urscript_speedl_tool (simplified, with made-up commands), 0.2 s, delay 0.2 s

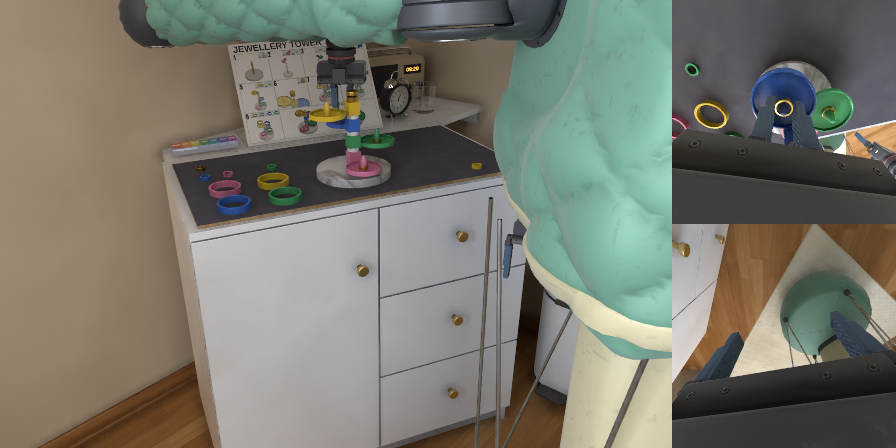R 406 673 1139, -8 98 -16, 90 0 -44, 110. L 4 381 1453, 0 100 1, 99 0 -17, 22. Camera 1329, -1 42 91, 100 3 0

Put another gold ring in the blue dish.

right: speedl(in_tool([0.000, 0.000, 0.000, 0.00, 0.00, 0.00]), a=5)
right: rq_move(0)
left: speedl(in_tool([0.001, -0.001, 0.007, -0.01, -0.01, 0.00]), a=5)
left: rq_move(177)
